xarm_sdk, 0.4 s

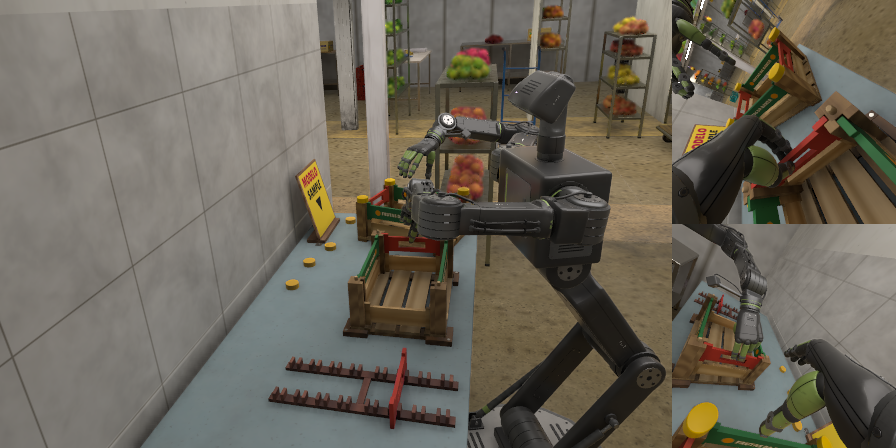R 280 -365 276, 30 28 -91, 67 62 41, 96, tips 15 -12 123, 21 106 124, 4 106 125, -13 107 122, -28 104 102. L 337 -193 142, 25 -11 -96, 32 95 -2, 4, tips 15 -36 124, 23 -55 125, 6 -55 126, -10 -42 56, -22 -41 51. Base. Camera 618 1231 804, -3 -92 -39, -100 7 -7
right.set_servo_cartesian([279.9, -365.0, 276.3, 155.9, -0.2, 132.9])
right.set_gripper_position(850)
right.move_thumb(14.9, -12.0, 123.1)
right.move_index(21.1, 105.7, 124.2)
right.move_middle(4.0, 106.3, 125.3)
right.move_ring(-12.5, 106.7, 121.6)
right.move_little(-28.1, 104.4, 102.2)
left.set_servo_cartesian([337.0, -192.5, 142.5, -178.6, 15.5, 161.6])
left.set_gripper_position(33)
left.move_thumb(14.8, -36.2, 124.2)
left.move_index(23.0, -55.0, 125.3)
left.move_middle(6.4, -55.0, 125.9)
left.move_ring(-10.0, -42.4, 56.0)
left.move_little(-21.7, -41.4, 51.3)
base.move(0.0, 0.0, 0.0)

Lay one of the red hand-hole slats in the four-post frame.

right.set_servo_cartesian([279.7, -365.0, 276.4, 155.9, -0.2, 132.9])
left.set_servo_cartesian([337.6, -192.5, 143.6, -178.6, 15.6, 161.6])
left.set_gripper_position(1)
left.move_thumb(15.0, -40.3, 123.2)
left.move_index(23.0, -52.5, 124.8)
left.move_middle(6.4, -52.5, 124.9)
left.move_ring(-10.1, -42.7, 55.9)
left.move_little(-21.3, -41.4, 51.2)
base.move(0.1, 0.2, 0.0)
